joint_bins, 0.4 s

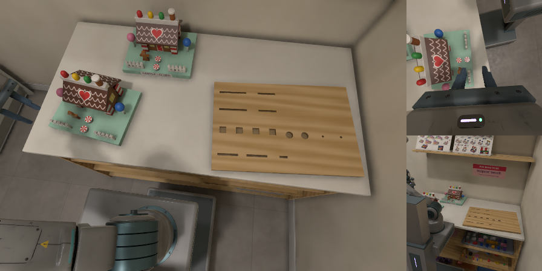R joints -99 53 -72 88 33 87 122, 347 391 233, -4 -34 -94, -99 13 -1, 36. Torso joints 524. Base. Camera 144 -149 797, 34 5 -94, 13 -99 0

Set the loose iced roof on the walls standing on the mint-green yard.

125 127 128 129 128 128 130 84 128 128 128 128
